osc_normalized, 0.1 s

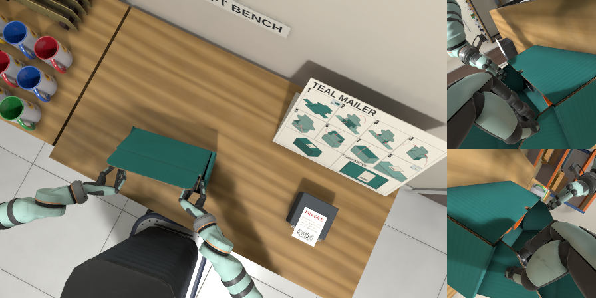R 453 -94 148, 92 10 -39, -13 99 -5, 0, tips 13 25 104, 17 35 103, 3 34 104. L 424 127 152, 91 -15 -40, 19 98 8, 2, tips 13 -21 104, 17 -35 103, 4 -37 103. Base. Camera 478 -181 1090, 10 4 -99, 31 -95 -1

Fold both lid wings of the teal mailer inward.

[0.000, 0.000, 0.000, 0.000, 0.000, 0.000, 1.00, 0.000, 0.000, 0.000, 0.000, 0.000, 0.000, 0.000, 0.000, 0.000, -0.015, 0.057, 0.028, 0.005, 0.089, 0.009, 0.40, 0.000, 0.032, 0.001, -0.001, -0.059, 0.004, 0.000, -0.062, 0.004, 0.000, 0.000, 0.000]
